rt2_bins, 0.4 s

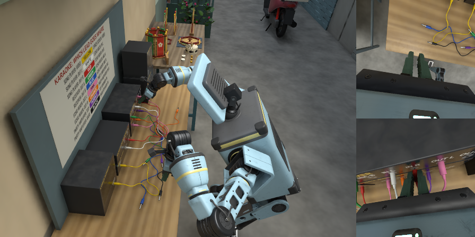R 663 -399 924, 62 2 -79, 1 -100 -1, 10. L 405 326 1058, 24 0 -97, 1 -100 0, 12. Base. Camera 311 1086 1934, 5 -80 -60, -99 -10 4

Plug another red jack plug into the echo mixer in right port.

0 135 129 127 128 128 128 254 128 128 128 128 128 128 228 128 128 128
